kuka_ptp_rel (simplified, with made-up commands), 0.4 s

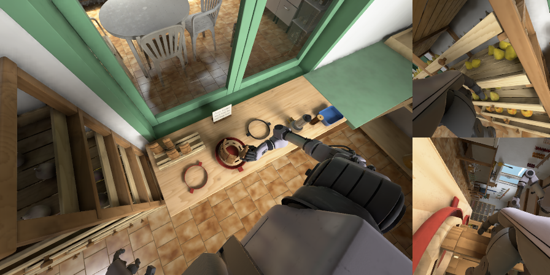R joints -27 45 73 136 -79 163, 229 -361 96, 78 51 -37, -50 86 13, 42, tips 15 7 124, 24 85 126, 5 44 74, -11 40 66, -27 38 59. L joints -54 14 138 -27 -48 51, 230 349 225, 16 7 -98, -89 -42 -17, 34, tips 15 -12 124, 23 -80 125, 5 -43 74, -11 -40 66, -27 -38 60. Torso joints 629. Base. Head -41 68. Camera 203 -38 917, 28 -25 -93, -66 -75 0

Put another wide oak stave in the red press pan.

R: PTP_REL {A1 -2.28, A2 1.90, A3 1.15, A4 2.48, A5 0.41, A6 -1.09}
L: PTP_REL {A1 0.02, A2 -0.13, A3 0.01, A4 0.02, A5 0.02, A6 -0.14}
L: GRIP(34.3)
